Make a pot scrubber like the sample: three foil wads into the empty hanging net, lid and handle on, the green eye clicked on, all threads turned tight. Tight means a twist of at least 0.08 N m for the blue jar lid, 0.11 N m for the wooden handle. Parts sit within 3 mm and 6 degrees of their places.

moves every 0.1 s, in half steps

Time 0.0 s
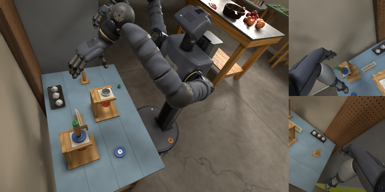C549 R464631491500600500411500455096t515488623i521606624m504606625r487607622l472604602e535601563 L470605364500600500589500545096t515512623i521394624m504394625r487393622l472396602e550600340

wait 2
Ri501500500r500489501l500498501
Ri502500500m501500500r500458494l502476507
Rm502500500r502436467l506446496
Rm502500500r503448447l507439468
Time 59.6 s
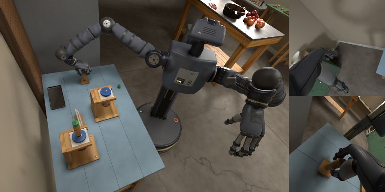C549 R432709460500600500589500546025t515526624i524566625m506566625r490540566l478539560e470623478 L600616313500600500516500599096t515512623i521394624m504394625r487393622l472396602e667611365

Rt500504500i500495500m500495500
Rt499500500i500494500m500495500
Rt500505499i499498499m500498499
Rt501514496i499495498m500496497r500500497l501501498
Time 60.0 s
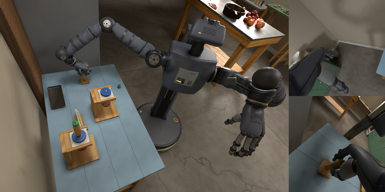C549 R432709460500600500589500546022t515525625i524562626m506563626r490540566l478539560e470623478 L600616313500600500516500599096t515512623i521394624m504394625r487393622l472396602e667611365

Rt502522493i499493497m500493496
R500492500i499491497r500500497l501501497
R500468500t502520494i498490497m499490497r500500497
R502446498500496500500r500500497l500500498
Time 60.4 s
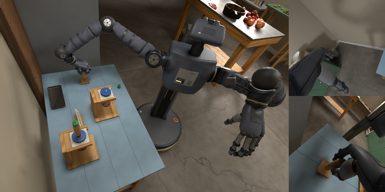C549 R432704460501600500589500546019t515529624i524563625m506563625r490540562l479540557e470622479 L600616313500600500516500599096t515512623i521394624m504394625r487393622l472396602e667611365

R509434494500486500500m499490496r500500497l500500498
R517434487500472500500r500500497l500500498
R523436478500456500500
R529440469500442500500r500501497l500501498e526444491
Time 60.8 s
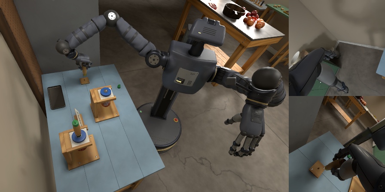C549 R436690456500600500573500568019t515529624i523563625m506563625r491540559l479540554e475614481 L600616313500600500516500599096t515512623i521394624m504394625r487393622l472396602e666611365

R534444464500436500500e530438486
R537450463500434500500e534438483
R537456461500434500500r499501499l500501498e533450489
R537458459500434498500
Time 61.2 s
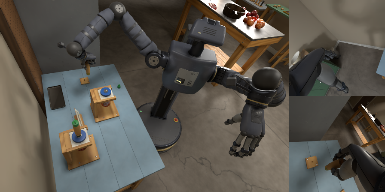C549 R444679447500600500530500595019t515529624i523563625m506563625r490541557l478542552e482600478 L600616313500600500516500599096t515512623i521394624m504394625r487393622l472396602e667611365

R537460459500434498500
R537462459500434500500r500501499
R538462455498434500500
R539464453498436500500e512496521
